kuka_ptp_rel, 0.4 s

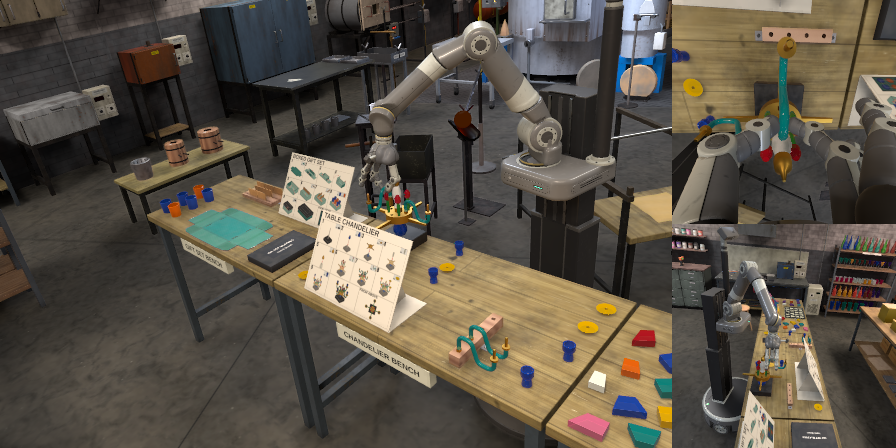R joints 26 25 -15 105 -6 54 20, 489 -342 1141, 6 -6 -100, 18 -98 7, 6, tips 0 -16 175, 30 95 177, 0 13 177, -30 96 176. Torso joints 914. Base. Camera 1508 1206 1958, -40 -79 -46, -85 51 -14

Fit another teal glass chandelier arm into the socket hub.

PTP_REL {A1 0.66, A2 2.28, A3 0.46, A4 1.03, A5 2.09, A6 -3.85, A7 0.11}
GRIP(0.0)
